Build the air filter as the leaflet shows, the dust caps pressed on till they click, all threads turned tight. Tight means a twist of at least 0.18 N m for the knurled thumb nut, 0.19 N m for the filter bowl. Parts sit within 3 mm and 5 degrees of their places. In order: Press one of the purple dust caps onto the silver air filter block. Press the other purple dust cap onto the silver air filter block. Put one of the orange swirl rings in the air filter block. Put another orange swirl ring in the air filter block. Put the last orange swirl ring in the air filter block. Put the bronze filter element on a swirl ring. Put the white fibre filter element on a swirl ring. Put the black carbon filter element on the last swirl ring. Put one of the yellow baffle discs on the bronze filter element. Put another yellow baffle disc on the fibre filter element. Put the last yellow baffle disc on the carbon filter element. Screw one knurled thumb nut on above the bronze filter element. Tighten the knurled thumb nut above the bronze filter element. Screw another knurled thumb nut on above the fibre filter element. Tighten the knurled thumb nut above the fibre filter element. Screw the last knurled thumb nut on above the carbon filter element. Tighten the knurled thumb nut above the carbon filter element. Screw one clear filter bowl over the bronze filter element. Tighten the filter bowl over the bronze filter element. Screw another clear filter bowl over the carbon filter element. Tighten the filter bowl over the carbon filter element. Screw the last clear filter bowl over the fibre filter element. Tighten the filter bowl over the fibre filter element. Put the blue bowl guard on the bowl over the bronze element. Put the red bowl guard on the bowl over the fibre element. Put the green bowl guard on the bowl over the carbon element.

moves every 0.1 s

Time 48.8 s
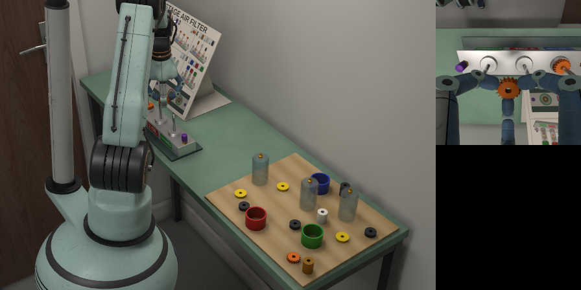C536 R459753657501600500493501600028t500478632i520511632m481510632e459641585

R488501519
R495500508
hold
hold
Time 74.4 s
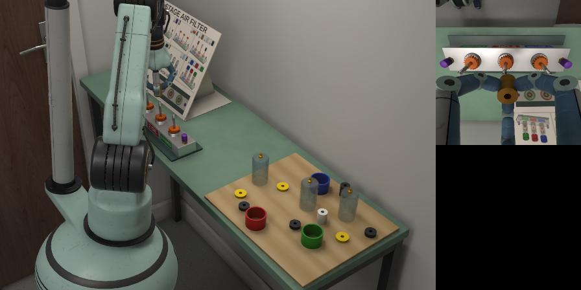C536 R454749666500600499493501600020t500481631i515508632m485508632e456645590

R475500538
R481500528
R489500517
R495500508
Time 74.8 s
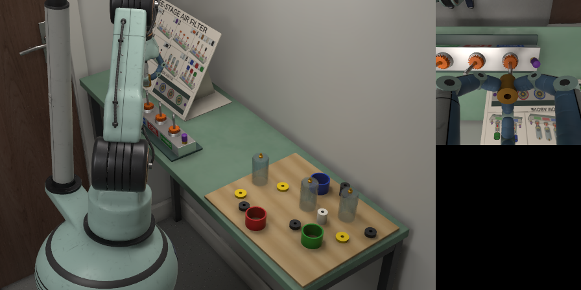C536 R446749678500600500493501600020t500481631i515508632m485508632e452652599

hold
R500500500
R500500500
hold
R500503499
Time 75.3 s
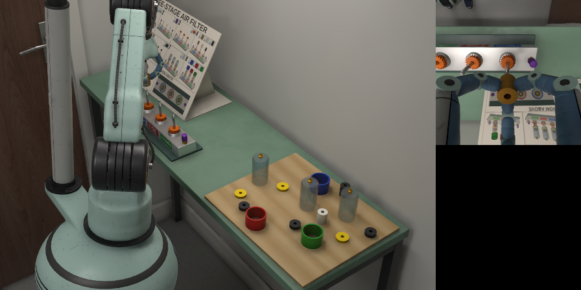C536 R445749679500600500493500600020t500481631i515508632m485508632e452653599

R500507499
R500511499
R500512500
R500510500
